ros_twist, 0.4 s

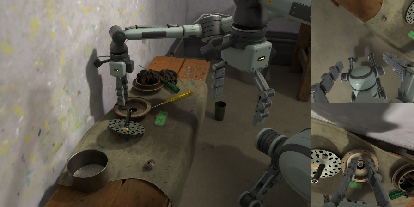R 592 -563 66, 0 0 -100, -66 -75 0, 25. L 515 -72 268, 0 0 -100, 0 -100 0, 116. Camera 916 304 614, -40 -75 -53, -88 48 -2

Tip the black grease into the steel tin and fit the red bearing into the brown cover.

right_twist: {linear: {x: 0.000, y: -0.001, z: -0.067}, angular: {x: 0.00, y: 0.00, z: 0.00}}
right_gripper: {position: 0.025}
left_twist: {linear: {x: 0.000, y: 0.000, z: 0.000}, angular: {x: 0.00, y: 0.00, z: 0.00}}
left_gripper: {position: 0.116}
